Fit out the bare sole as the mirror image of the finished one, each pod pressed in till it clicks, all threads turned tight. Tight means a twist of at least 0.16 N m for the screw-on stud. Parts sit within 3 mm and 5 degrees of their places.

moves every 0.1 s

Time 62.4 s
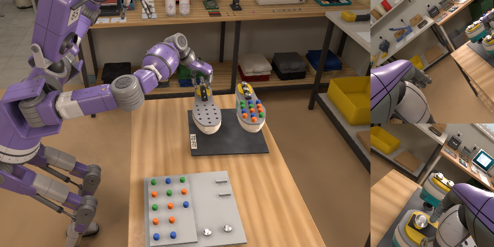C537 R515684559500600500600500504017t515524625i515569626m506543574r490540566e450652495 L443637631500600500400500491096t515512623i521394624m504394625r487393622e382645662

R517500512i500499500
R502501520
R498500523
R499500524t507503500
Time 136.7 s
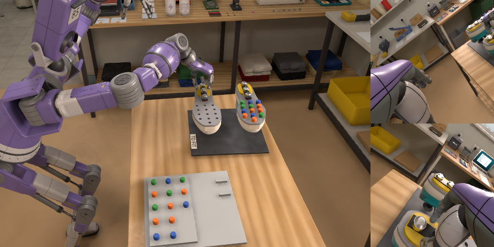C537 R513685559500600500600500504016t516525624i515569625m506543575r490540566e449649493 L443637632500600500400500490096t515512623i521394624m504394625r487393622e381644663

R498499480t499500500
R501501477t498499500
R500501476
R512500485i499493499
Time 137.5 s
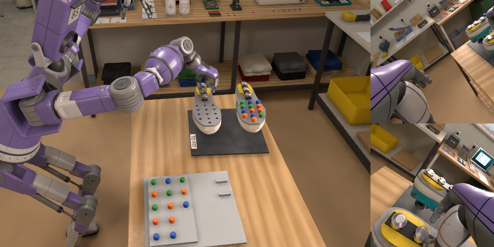C537 R518684552499600500600501504018t510523624i515569625m506543575r490540566e449650491 L443637631500600500400500490096t515512623i521394624m504394625r487393622e382644663

R500500525t506502501
R488500517t509507500
R475501503t507508499
R482499489t501502499
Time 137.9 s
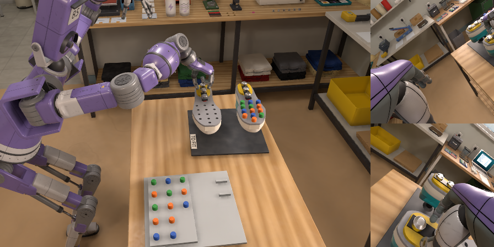C537 R513685558500600500600500504016t517525624i515569625m506543575r490540566e449649493 L443637632500600500400500490096t515512623i521394624m504394625r487393622e382644663

R498499481t498500500
R501500478
R497501476i499495499
R495500483i500493499e498498484
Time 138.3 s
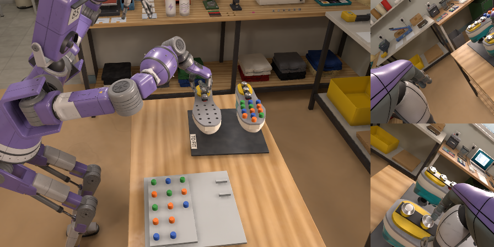C537 R512685550500600500600500504018t515525624i515572625m506543575r490540566e449650484 L443637632500600500400500490096t515512623i521394624m504394625r487393622e382644663

hold
Ri500498500
hold
R503500500i500501500
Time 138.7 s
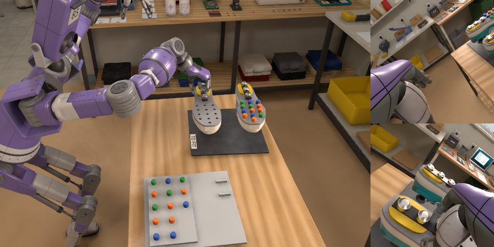C537 R511684548500600500600500504016t515525624i515568625m506543575r490540566e448649482 L443637632500600500400500490096t515512623i521394624m504394625r487393622e382645662

R517500501
R528501504i500501500
R518501512500497500500
R501500519500494500500
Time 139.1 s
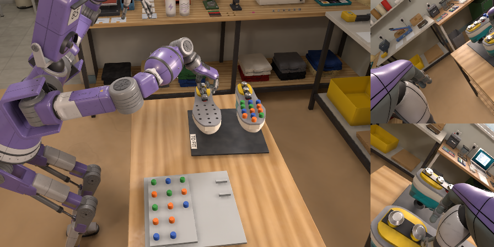C537 R519684550499600500600501506017t513524624i515569625m506543575r490540566e449650489 L443637632500600500400500490096t515512623i521394624m504394625r487393622e382645662

R497500524500493499500t502500500
R498500526500493499500t507502500
R486500515500493500500e499497497
R474501499500493500500t506508499
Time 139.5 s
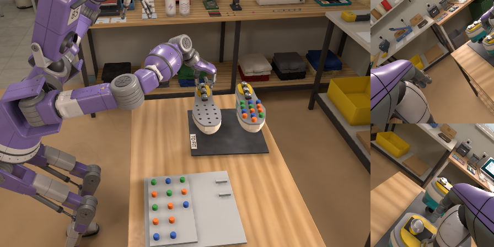C537 R516684559500600500599500517018t515523624i515569625m506543575r490540566e449650493 L443637632500600500400500490096t515512623i521394624m504394625r487393622e381644663

R484500486501494499500t501502500
R500501480501493500500t499500500
R506500477500493501500t498499500
R506500476499494501500i499496500
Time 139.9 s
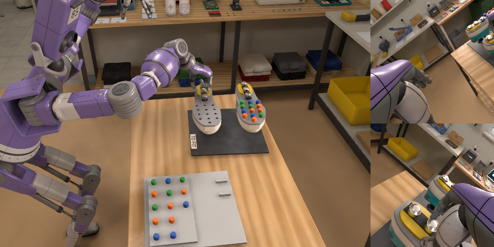C537 R513684552500600500596500527019t516525624i515574626m506543575r490540566e449651482 L443638632500600500400500490096t515512623i521394624m504394625r487393622e381644663

R516500489500494500500i499494499
R526500506500493500500i500497500
R514501516500493500500
R496500519500493500500
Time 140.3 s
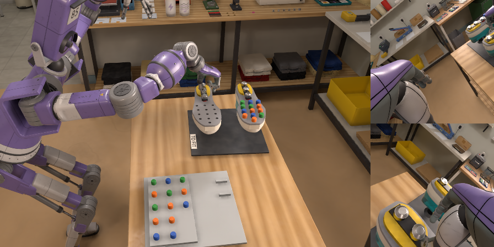C537 R520684552500600500593500536017t513524624i515569626m506543575r490540566e449653486 L443637632500600500400500490096t515512623i521394624m504394625r487393622e381644663

R490500522500493500500e500497510
R490500524500494499500
R482500512500496499500t508506500
R476500493t506508500
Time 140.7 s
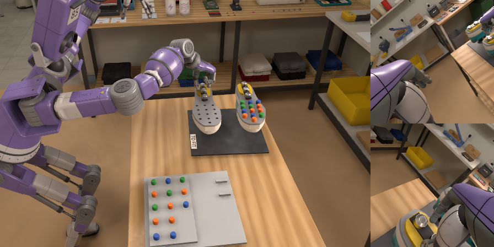C537 R514685559500600499590500545018t515523624i515569626m506543575r490540566e450652488 L443637632500600500400500490096t515512623i521394624m504394625r487393622e381644663

R489500482t501502500
R505500481t499500500
R509500481t498499500i501493499
R509500479i500493499
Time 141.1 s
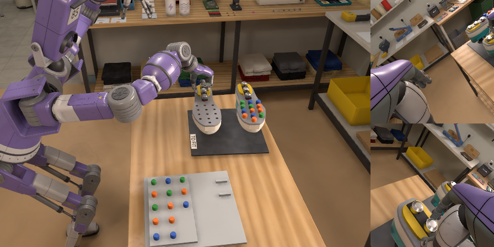C537 R513684552501600500589499545019t516525624i515574626m506543575r490540566e449653480 L443637632500600500400500490096t515512623i521394624m504394625r487393622e381644663

R517500491i500492498
R524500508i500496499
R511500518i500501500
R495500519e500494510
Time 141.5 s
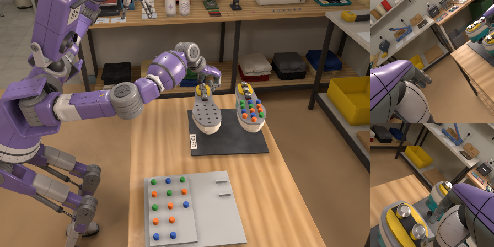C537 R520684552500600500590500545017t513523624i515567625m506543575r490540566e450653486 L443637632500600500400500490096t515512623i521394624m504394625r487393622e382644663

R490500520e500494510
R490500523501500500500t507502500
R482500512t509506500
R475501494t507509499
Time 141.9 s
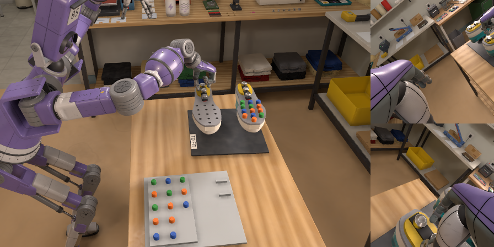C537 R514684559500600500589500545018t515523625i515568625m506543575r490540566e449652488 L443637632500600500400500490096t515512623i521394624m504394625r487393622e382644663

R488500482t501503500
R506500481t499500500i500499500
R511501480t497499500
R510501477
